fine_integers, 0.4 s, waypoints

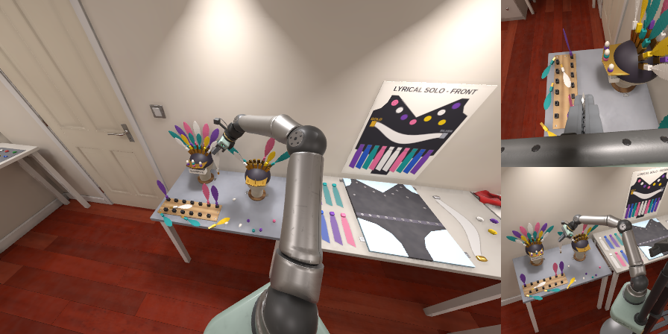R 717 -45 390, 40 53 -74, 80 -60 0, 2. Base. Head -27 40. Camera 8 111 876, 68 -35 -64, -45 -89 0
71698,-4502,39031,-23853,-11984,-9175,174,0,0,0,-4719,6973

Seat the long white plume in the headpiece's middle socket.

67172,-19260,43850,-23842,-11993,-9143,0,-3,1,1,-4723,6973
